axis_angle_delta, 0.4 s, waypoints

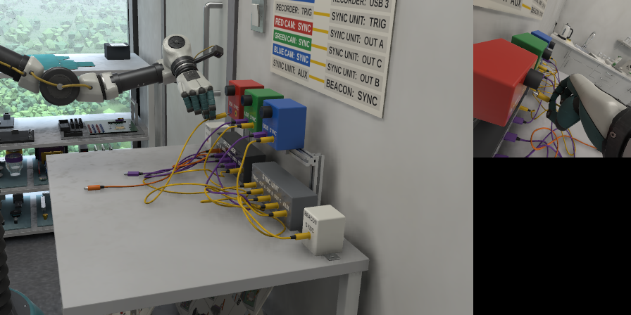R 603 -526 150, 15 -33 -93, -27 -92 28, 0, tips 17 40 106, 19 54 108, 6 45 63, -10 43 56, -22 42 51. Base. Camera -37 -1670 494, 50 81 -31, 85 -52 3

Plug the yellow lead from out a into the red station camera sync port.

position: 1.0 0.0 -0.3; rotation: 0.09 -0.25 0.96 2.6; thumb: 0.2 1.3 -0.7; index: 0.2 -1.3 -0.8; middle: 0.0 0.0 0.0; ring: 0.0 0.0 0.0; little: 0.1 -0.1 0.0
